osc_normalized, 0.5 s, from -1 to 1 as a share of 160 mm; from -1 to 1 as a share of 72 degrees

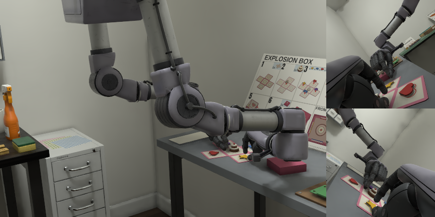R 369 -126 29, 8 64 -77, 10 76 64, 0, tips 15 36 124, 21 58 125, 5 43 74, -11 40 66, -27 38 60. L 360 -4 20, 14 -63 -77, -16 75 -64, 0, tips 15 -37 124, 21 -58 126, 5 -43 75, -11 -40 66, -27 -38 60. Base. Camera -334 -1164 478, 38 90 -24, 92 -40 -5

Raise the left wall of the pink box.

[0.013, 0.087, -0.027, 0.000, 0.000, 0.000, 1.00, 0.000, 0.000, 0.000, 0.000, 0.000, 0.000, 0.000, 0.000, 0.000, 0.000, 0.000, 0.000, 0.000, 0.000, 0.000, -0.002, 0.005, -0.016, 0.000, 0.001, 0.003, 0.93, -0.001, 0.022, 0.006, 0.000, 0.000, 0.000, 0.000, 0.000, 0.000, 0.000, 0.000, 0.000, 0.000, 0.000, 0.000, 0.000, 0.000, 0.000]
